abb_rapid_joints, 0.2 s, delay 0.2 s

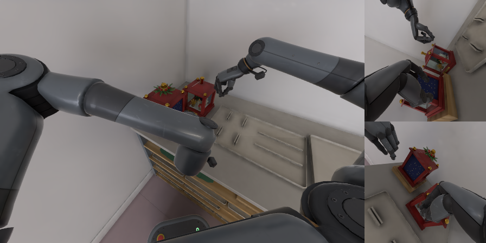R joints 67 89 -56 103 117 -60 -37, 589 -293 187, 9 -5 -100, 46 89 0, 0, tips 15 39 123, 24 49 124, 6 50 124, -13 41 61. L joints 103 30 -86 123 -150 97 -98, 456 -86 145, 61 21 -76, -74 48 -46, 17, tips 17 -23 124, 25 -69 125, 6 -44 75, -13 -40 67. Torso joints 545. Base. Camera 129 -15 521, 68 -13 -72, -18 -98 0
T_ROB_R: MoveAbsJ [66.6,88.9,-56.3,103.0,117.1,-60.3,-37.4], vmax, fine, tool0;
T_ROB_R: g_MoveTo 0.0;
T_ROB_R: Set_thumb [15.4,39.1,123.3];
T_ROB_R: Set_index [23.7,49.3,124.5];
T_ROB_R: Set_middle [5.6,49.5,123.8];
T_ROB_R: Set_ring [-13.3,41.3,61.2];
T_ROB_L: MoveAbsJ [102.5,29.7,-86.3,122.6,-149.8,96.7,-97.7], vmax, fine, tool0;
T_ROB_L: g_MoveTo 16.7;
T_ROB_L: Set_thumb [17.0,-23.1,123.8];
T_ROB_L: Set_index [25.5,-68.7,124.7];
T_ROB_L: Set_middle [5.6,-43.8,75.2];
T_ROB_L: Set_ring [-13.1,-40.4,66.8];
Set_torso [545.4];
Set_base [0.0,0.0,0.0];

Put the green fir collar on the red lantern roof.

T_ROB_R: MoveAbsJ [56.3,99.0,-56.3,104.7,125.3,-54.8,-48.3], vmax, fine, tool0;
T_ROB_R: Set_thumb [16.4,41.6,122.4];
T_ROB_R: Set_index [23.7,51.8,124.5];
T_ROB_R: Set_middle [5.6,48.9,123.5];
T_ROB_R: Set_ring [-13.2,41.5,61.7];
T_ROB_L: MoveAbsJ [102.6,29.6,-86.3,122.5,-149.8,96.8,-97.7], vmax, fine, tool0;
T_ROB_L: g_MoveTo 16.6;
T_ROB_L: Set_thumb [17.1,-23.1,123.0];
T_ROB_L: Set_index [25.3,-68.9,124.7];
T_ROB_L: Set_middle [5.6,-43.8,75.3];
T_ROB_L: Set_ring [-13.2,-39.7,66.4];
